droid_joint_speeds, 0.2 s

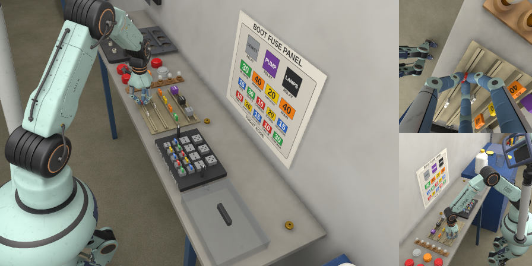R joints -43 34 97 -8 44 50, 369 363 914, 1 0 -100, 100 -1 1, 6, tips 0 -12 147, 8 6 146, -9 6 147. Torso joints 278. Base. Camera 61 -675 1753, 37 63 -69, 89 -44 7

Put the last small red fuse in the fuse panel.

[0.00, -0.02, 0.00, 0.00, 0.02, 0.00, 1.00, 0.000, 0.004, -0.007, 0.001, 0.002, 0.002, 0.002, -0.007, -0.005, 0.000, 0.000, 0.000, 0.00]
